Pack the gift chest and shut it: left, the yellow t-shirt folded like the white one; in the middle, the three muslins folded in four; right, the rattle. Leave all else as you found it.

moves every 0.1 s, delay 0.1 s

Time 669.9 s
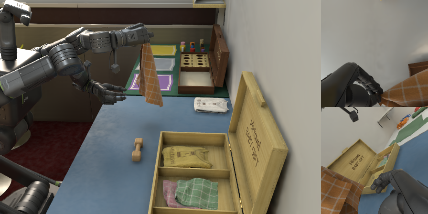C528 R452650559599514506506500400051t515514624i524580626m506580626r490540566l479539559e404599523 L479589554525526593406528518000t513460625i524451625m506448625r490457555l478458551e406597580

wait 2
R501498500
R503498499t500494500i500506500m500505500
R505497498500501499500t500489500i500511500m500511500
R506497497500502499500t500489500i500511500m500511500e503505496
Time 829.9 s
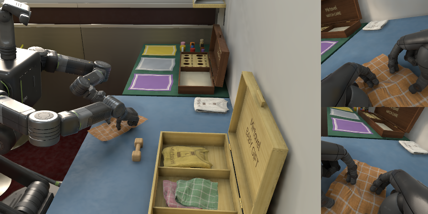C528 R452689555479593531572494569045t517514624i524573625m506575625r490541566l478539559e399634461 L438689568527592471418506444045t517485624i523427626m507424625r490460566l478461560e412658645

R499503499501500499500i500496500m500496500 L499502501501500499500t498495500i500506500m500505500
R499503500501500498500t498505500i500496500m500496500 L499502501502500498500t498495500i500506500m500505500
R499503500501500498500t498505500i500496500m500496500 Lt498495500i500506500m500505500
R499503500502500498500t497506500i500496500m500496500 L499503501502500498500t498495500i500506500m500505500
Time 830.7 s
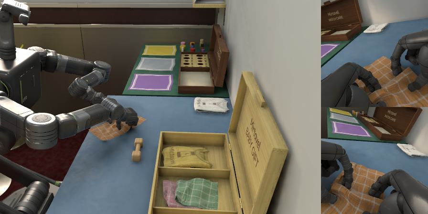C528 R452688554482592534572489569032t518518625i524563625m506566625r490541566l478539559e398635459 L438689569531591473418511444023t518477625i524441626m507436625r490460566l478461560e412658644

R499503500t497507500i500495500m500496500 L499503501503500498500t497494500i500507500m500505500
Ri500495500m500495500 L500502501t497495500i500507499m500505500
Rt497505500i500495500m500495500 Lt496495500i500507498m500505500
Rt497506500i500495500m500495500 Lt496494500m499506500
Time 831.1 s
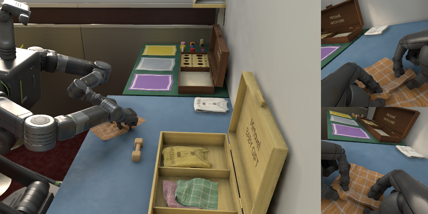C528 R452688554484592536572486568019t518524625i524557625m506560625r490541566l478539559e397636458 L438689569533591475418514444009t518470625i524450625m507443626r490460566l478461560e412658643

R499503501500500499500t497506500i500495500m500495500 Lt497494500m499506500
Rt497506500i500495500m500495500 Lt498493499m500506499
R499503501t497507500i500495500m500495500 L498503500500500500500t498492499m500507499
Rt497507500i500494499m500495500 Lt499492499m500507499
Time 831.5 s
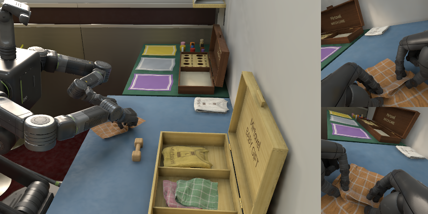C528 R452688554485592536572485568007t517531625i524551626m506554625r490541566l478539559e397636458 L438688569534591475419515444002t516466625i525451625m507447626r490460566l478461560e412658643

Rt498507500m500495500 Lt499496499i499500500m499503499
Rt499507499m500495500 Lt500483494i497507497m498508495r500500498l501500498
Rt499509499m500495499 Lt502472488i495513494m498514492r500500497l501500497
Rt500513496i498494498m499495497r500500499 Lt503464483i494517492m498518490r500500497
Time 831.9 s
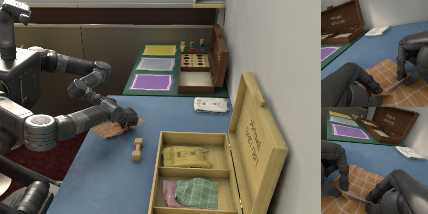C528 R452688554485592536572485568001t516533626i525549625m507551626r490541566l478539559e397636458 L438688569534591475419515444000t516464625i523450625m505449625r490460565l479461558e412658643

Rt501525491i495489496m498489494r500500497l501500498 Lr500500497l501500497
Rt503536483i493484492m498483490 Lr500500497
Rt504537483i493483492r500500497l501501497 Lt503465483r500500497l500500498
Rm499483490r499500497 Lr500500497l500500498
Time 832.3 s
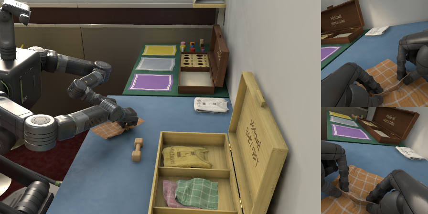C528 R452688555485592536572485568000t515535625i524549625m505550626r491541563l479540557e397636458 L438688569534591475419515444000t517464625i525451625m507450625r491460561l479461555e412658643

Rl500500498 Lr500500497l500500498
Ri493484492r500500497l500500498 Ll500499498
Rl500500498 Lr499499498l500499498
Rr500501497l500501498
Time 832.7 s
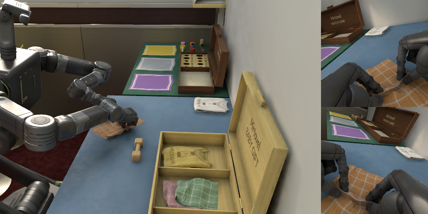C528 R452688555485592536572485568000t516536625i524549625m507550626r490541560l479540554e397636458 L438688569534591475419515444000t517464625i525450625m507450625r490460558l479460552e412658643

Rr500501497l500501498 Ll500499499
Rl500501498 Lr500499499
Rr500501498l500501498 Ll500499499
Lr500498499
R499503499r499501499
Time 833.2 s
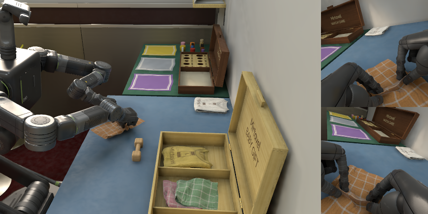C528 R452688554485592536572485568000t516536625i524549625m507550626r490542556l478542551e396636458 L438688569534591475419515444000t517464625i525450625m507450625r490458556l478459551e412658643

R499502499r499501500 L499501500
R499500499 L499498500500501501500
R498496499499501501500r500501500 L499495500
R498491499 L499490500500502501500
R498486500499502501500t503532485i495484492m498485491 L499486501499502501500t501472488i494514494m498512493r500499499
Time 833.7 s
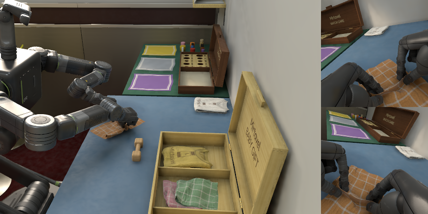C528 R452687554484592536572486568000t516536625i524550625m507550626r490543556l478542551e396635458 L438687569532591475417514445000t517464625i525450625m507450625r490458556l478459551e413657643

R498484500499502501500t502524491i496488495m499489494r500500499 L500484501499502501500t500480493i496510496m499508496l500499499
R498485500499502501500t501519493i497490496m499492496 L500484501499502501500t500481493l500499500
R499484500499502501500 L500485501499502502500e502488505
R499484500498502501500 L500485501499502502500t500480493i496508497e503482506
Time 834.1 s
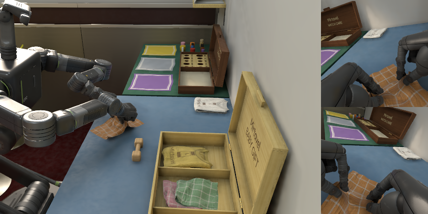C528 R451680554484592535575488565000t515536625i523550626m507549625r490543555l478542551e396631457 L438680569530591473416512448000t517466625i525452625m507450626r490457555l478458551e413653645

R499484500498502501500 L500484501499502501500e504477506
R499485500499502501500 L500484501499502501500e504475506
R499484499500502501500 L500485501500503501500e504474505
R499484499500502500500 L500485500e504474504
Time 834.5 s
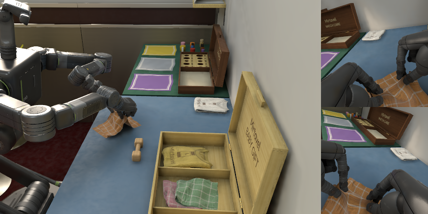C528 R451675554484593534577490564000t515536625i523550626m506549625r490543555l478542551e396627457 L438675569528592471414510450000t517465625i524452625m507450625r490457555l478458551e415646647

R499484499500502500500 L501484500500502500500e502475504
R499484498500502500500 L501484500500502500500e501477504
R499485498500502500500 L500485500500502500500e500481503
R500487499500502500500 L500486499e501484502
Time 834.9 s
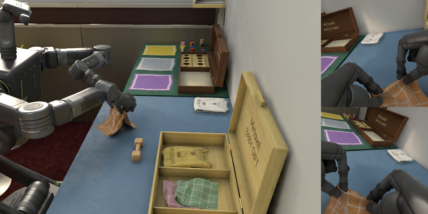C528 R451669553485593534578490561000t515536625i523550626m506549625r490543555l478542551e396624457 L439669569526592470413510452000t517465625i524452625m507450625r490457555l478458551e416635648

R500489499 L501488499500501500500e500486502
R499492499500501500500 L500492500500501500500e500491502
R499493499 L500494500
R499497500
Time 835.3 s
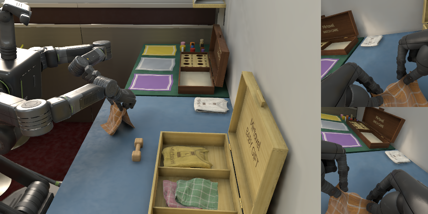C528 R451664553485593535580490560000t515536625i523550626m506549625r490543555l478542551e395621456 L439665569526592470412510454000t517465625i524452625m507450625r490457555l478458551e416629649

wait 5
L499499501
hold
hold
hold
hold
R499495500 L499496500
R500491499 L500491500e499488500
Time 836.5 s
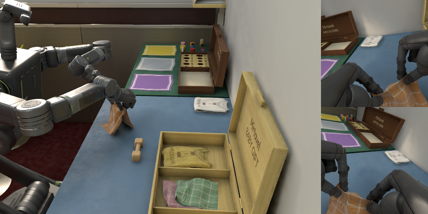C528 R452664553485593535580490560000t515536625i523550626m506549625r490543555l478542551e395621456 L439664569526592470412510454000t517465625i524452625m507450625r490457555l478458551e416629649

R500485497 L501485499501501499500e499478500
R500480495501501499500 L502480498e499478498
R501477492 L503477495501502500500
R502475490501502499500 L505474493501502499500
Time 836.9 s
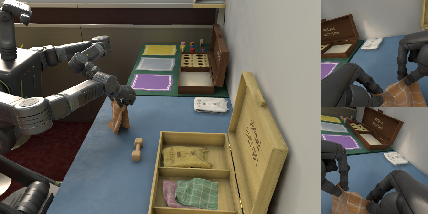C528 R452658551486592536580489559000t515536625i523550626m506549625r490543555l478542551e394618455 L440658568526592470411511455000t517465625i524452625m507450625r490457555l478458551e415621648

R503477488501502499500 L507477492501503499500
R503480486501503499500 L507480490501504499500
R504483483501505499500 L509482487501506499500
R505483480501507499500e488492489 L511483484501507498500t501476492i496510496m498510495
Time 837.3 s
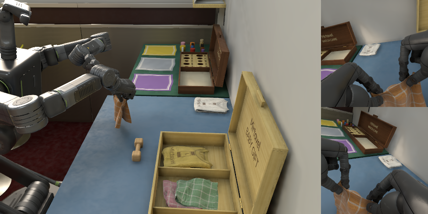C528 R453650547488592537582488557000t515536625i523550626m506549625r490543555l478542551e392616453 L443650565526592470410512459000t517465625i524452625m507450625r490457555l478458551e416618646

R505484477501509498500e487490489 L512485481501509498500t501473490i496511495m498511494
R506486474501511498500 L513486479501511498500t502470488i496513494m498513493
R506489473500511498500 L513488477501512498500t502468486i495515493m499514492e502495491
R506490474500511498500 L514490477500511498500t502465484i494517492m498515491e502496491
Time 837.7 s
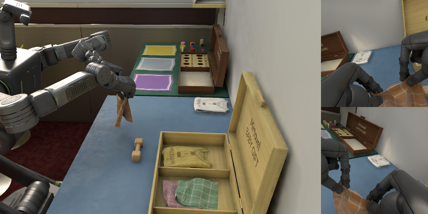C528 R457643536496592540589485543000t515536625i523550626m506549626r490543555l478542551e385613447 L449643556524592469405515473000t517465625i525451625m507450626r490457555l478458551e417614641

R505492475500510499500 L513493478500510498500t503464482m498516490
R505494476500509499500 L513495479500510498500i494518491
R505495476500509499500 L513495479499510498500
R505496476500509498500 L512496478499509498500
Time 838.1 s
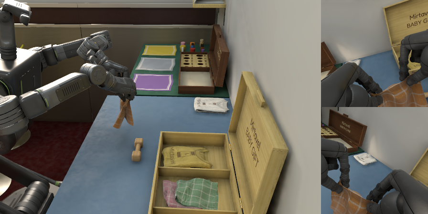C528 R459641527503592540593483532000t515536625i523550626m506549626r490543555l478542551e381612443 L454641547521592466403517486000t516464625i523450626m506451625r490457555l478458551e418614638

R505496476500509498500 L512497478500509498500t503464483
R505496477500509499500 L512497478500509498500
R505496477500508499500 L512497478499508499500e503502486
R505496477500508499500 L512497478499508499500e502499486
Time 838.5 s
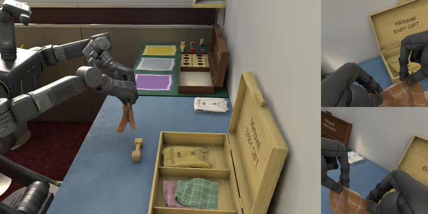C528 R462640516510591540596481519000t515536625i523550626m506550626r490543555l478542551e376612440 L460640537518591463402519499000t517464625i525450626m506451625r490457555l478458551e419615632

R505497476500509499500 L512497477500509498500e502501484
R505497477500509499500 L512498477500508498500e502503484
R504498479499507499500 L511499480500507499500
R503499483499506499500 L509500483500506499500
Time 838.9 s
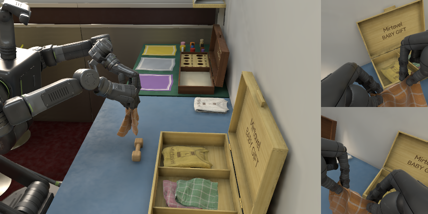C528 R465639506516591539598479507000t515536625i523550626m506550626r490543555l478542551e372612437 L465638527515591461403521510000t516464625i525450626m506451625r490457555l478458551e420615625

R502498488500504499500 L507499488499505499500
R501498492500503499500 L504500493499503499500
L501499498
L500499500
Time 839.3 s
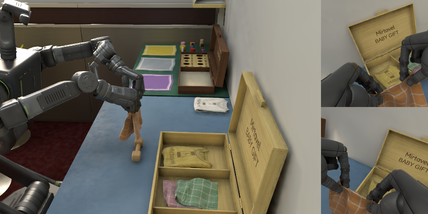C528 R467639499520591537598478500000t515536625i523550626m506550626r490543555l478542551e370613436 L468639521513591460404522517000t516464625i525450626m506451625r490457555l478458551e421617621

R499499501
Lt502471488i495515494m499512493
Lt500479493i496511496m499508496
Lt501481494i498511496
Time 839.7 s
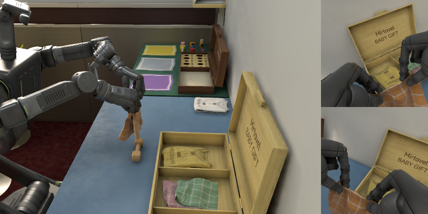C528 R467639499520591537598478500000t515536625i523550626m506549626r490543555l478542551e370613436 L469639520513591460404522517000t516464625i521449626m506451625r490457555l478458551e421617620

Rt502522492i497488495m499491495 Lt502478492i499513495m500509495
Rt502519494i498489496m499492496 Lt501480493i498510496m501508496
hold
Rt501519493
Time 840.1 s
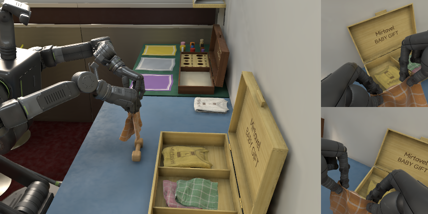C528 R467639499520591537598478500000t515536625i524549625m507549626r490543555l478542551e370613436 L469639520513591460404522517000t517465626i524451625m508451626r490457555l478458551e421617621

R499498502i496492497 L499498502
hold
hold
hold
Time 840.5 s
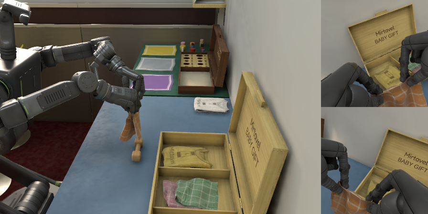C528 R467639500520591537598478500000t515535625i524548625m506549626r490543555l478542551e370613436 L469639521513591460404522517000t517465626i524451625m507450626r490457555l478458551e421617621

hold
hold
hold
hold
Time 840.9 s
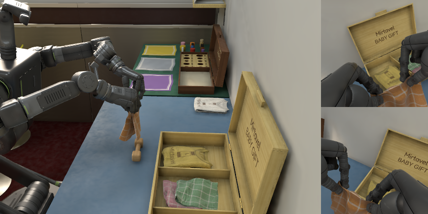C528 R467639500520591537598478500000t515535625i524548625m506549625r490543555l478542551e370613436 L469639521513591460404522517000t517465626i524451625m507450626r490457555l478458551e421617621

hold
hold
hold
hold
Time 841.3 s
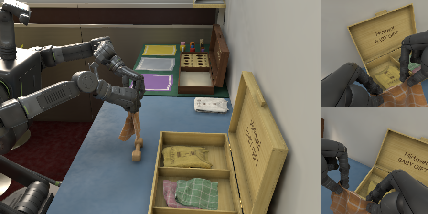C528 R467639500520591537598478500000t515535625i524548625m506549625r490543555l478542551e370613436 L469639521513591460404522517000t517465626i524451625m507450626r490457555l478458551e421617621

hold
hold
hold
hold
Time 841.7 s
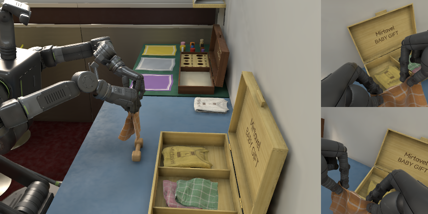C528 R467639500520591537598478500000t515535625i524548625m506549625r490543555l478542551e370613436 L469639521513591460404522517000t517465626i524451625m507450626r490457555l478458551e421617621

hold
R498496504 L499496505
R498494507 L498494508
R498490512 L498490512
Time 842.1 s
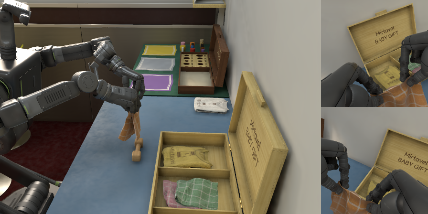C528 R467638500520591537598478500000t515535625i524548625m506549625r490543555l478542551e370613436 L469638521513591460404522517000t517465626i524451625m507450626r490457555l478458551e421616621

R498488515 L498488516
R498485519500500501500 L498485520500500501500
R498483522e511487511 L499483522
R498481523e510485511 L498482523e496491517
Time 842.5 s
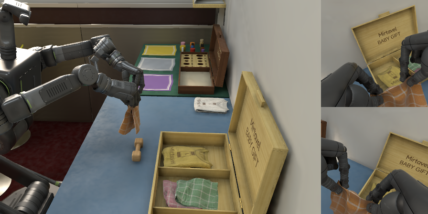C528 R466633507520591537598479500000t515535625i524548625m506549625r490543555l478542551e374609439 L468633528513591460404521517000t517465626i524451625m507450626r490457555l478458551e420614628

R498481523 L498481523
R498480522 L498481523
R498483522500500501500 L498483523501500501500
R498482522 L499482523
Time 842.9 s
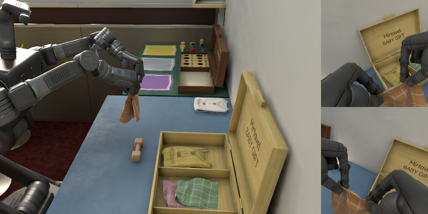C528 R466627515519591537598479500000t515535625i524548625m506549625r490543555l478542551e377605443 L468627536513591460404521517000t517465626i524451625m507450626r490457555l478458551e418612633

R498482522 L498482523
R498484520 L498485521
R498487517 L498486518
R498489512t502523492i496490496m499491495 L498489513500500501500
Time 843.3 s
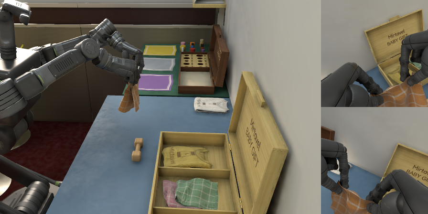C528 R465620525519591537598480500000t515535625i524548625m506549625r490543555l478542551e381599449 L467620546512591461404520517000t517465626i524451625m507450626r490457555l478458551e416609641

R498492508t503526490i496488495m499490494 L499492508
R499496504t503529488i496486494m498489493 L499496504
Rt503532486i495485493m496487492
Rt502525490i497489495m497491494 L499499501
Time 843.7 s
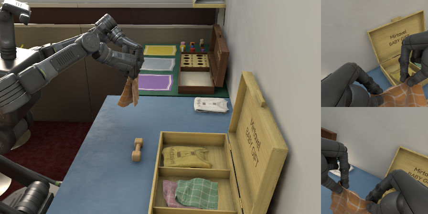C528 R465617528519591537598480500000t515536625i521549625m507548625r490543555l478542551e382598451 L467617549511591461403520517000t517465626i524451625m507450626r490457555l478458551e415609642

Rt503526490i499487495m498490495 Lt500476491i496511495m498510494
Rt503528488i496486494m498489494 Lt501473489i496512495m497512493
Rt501520493i496491496m501493496 Lt500479493i498509497m497508496
Rt501521492 Lt500477492i497510496m497509495
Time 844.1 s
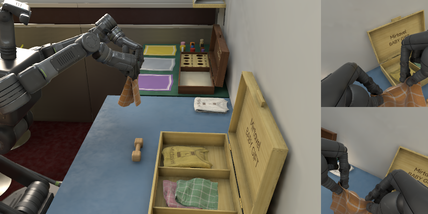C528 R465617528519591537598480500000t516536625i526547625m505547625r490543555l478542551e382598451 L467617549511591461403520517000t517465626i523451625m508451626r490457555l478458551e415609642

Rm498493496 Lt500479493i497508497m497507496r500500501l501501501
Rt500519494i495492497m498494497 Lt499492496i500493501m500496498r500502504l501502503
Rt501522492i495490496m498492496 L500499500t499509499i501482502m500482500r500502507l501502506
Rt500518493i495491496m499493496 Lt499517499i501476500m500479500
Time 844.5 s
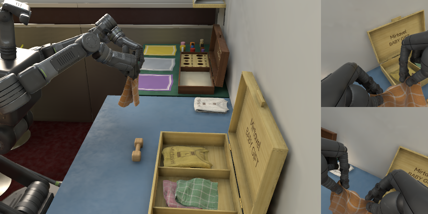C528 R465617528519591537598480500000t516537625i525549625m507548625r490543555l478542551e382598451 L467617549511591461403520517001t516464625i524448626m506447625r490458558l479459553e415609642

L499499500499501499500t499519500i499480498m500482500l500501503
Ri496493497 L498498501t499510500m500490500r500500502l500500502
L498496502r500500502l500500502
L499493505499500500500r500500502
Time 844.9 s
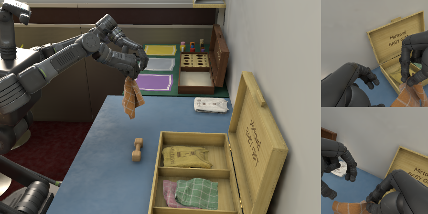C528 R465617528519591537598480500000t516536625i523547624m507548625r490543555l478542551e382598450 L467617549512591460404520518041t515482624i524426625m506426626r490459563l478460557e415609642

L500492509498500501500r500500502l500500501
Rt501519494 L501490513496501501500r500501501e496501512
L501491517494501501500r500501501e494503518
Re499497501 L501494522492501502500l501501501
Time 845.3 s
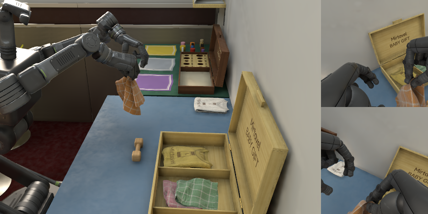C528 R465617528519591537598480500000t516536625i523547624m507548625r490543555l478542551e382599450 L468614552511589456404520518042t515482625i524425625m506425626r490459565l478460559e414609647

L500500526490500503500
L501504529488499504500
L501508529488499505500
R499499500 L501510528487499506500
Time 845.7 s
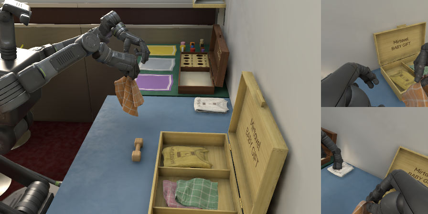C528 R465617528519591537598480500000t516536625i524547625m507548625r490543555l478542551e382597451 L468614561508583445403519515042t515482625i524425625m506425626r490460566l479461560e411614656

L500512525487499506500
L499513521487499506500
L499514517487499506500
L498515512487499505500
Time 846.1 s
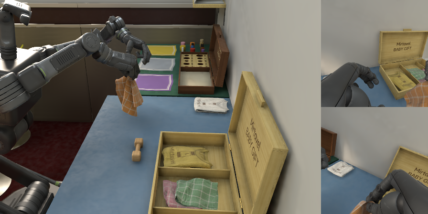C528 R465617528519591537598480500000t516536625i524547625m507548625r490543555l478542551e382598451 L468619571502572430401513510042t515482625i524425625m506425626r490460566l479461560e405624667

L498515508487499504500
L497517505487500504500
L497519505487500504500
L497521504487499504500e487518511
